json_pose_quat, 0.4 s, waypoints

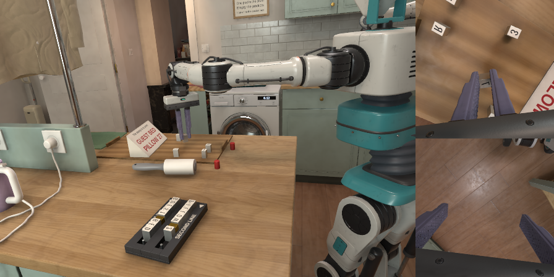R 374 -343 174, 0 0 -100, 0 100 0, 128. L 510 510 60, 0 0 -100, 11 99 0, 19. Base. Camera -518 904 433, 85 -41 -34, -46 -89 -8
{"right": {"position": [0.374, -0.343, 0.174], "rotation": [0.000, 0.000, -1.000, 0.000], "gripper": 0.128}, "left": {"position": [0.510, 0.510, 0.060], "rotation": [0.001, -0.057, -0.998, -0.002], "gripper": 0.019}, "base": [0.000, 0.000, 0.000]}

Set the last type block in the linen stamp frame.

{"left": {"position": [0.439, 0.548, 0.100], "rotation": [0.002, -0.109, -0.994, 0.000], "gripper": 0.000}}
